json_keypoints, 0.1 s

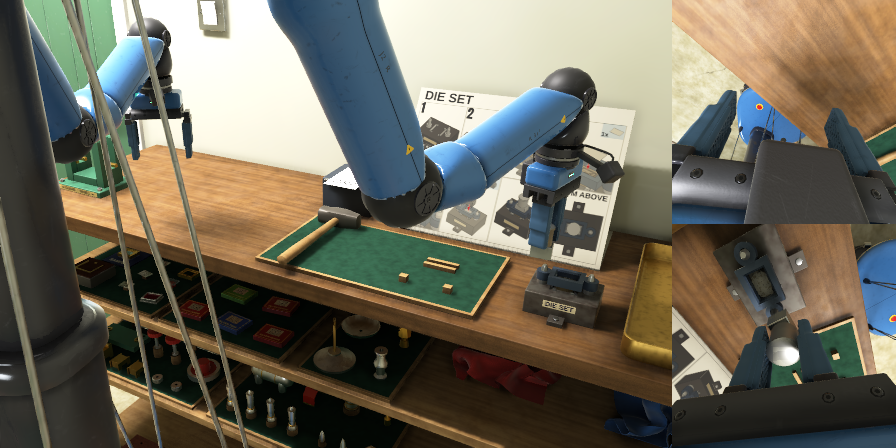R 458 -478 126, 0 1 -100, -92 40 1, 29. L 550 270 159, 0 0 -100, 43 -90 0, 94. Base. Camera -491 -455 549, 86 29 -41, 32 -95 0
{"right": {"points": [458.6, -479.5, 246.5, 481.1, -488.1, 126.4, 435.7, -468.4, 126.6]}, "left": {"points": [550.3, 270.3, 279.5, 574.2, 218.8, 159.3, 525.7, 322.0, 159.6]}, "base": [0.0, 0.0, 0.000]}

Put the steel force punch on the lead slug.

{"right": {"points": [459.5, -514.8, 239.1, 469.2, -519.2, 119.1, 449.9, -509.9, 119.1]}, "left": {"points": [550.0, 270.1, 279.8, 573.9, 218.8, 159.6, 525.3, 321.9, 160.0]}}
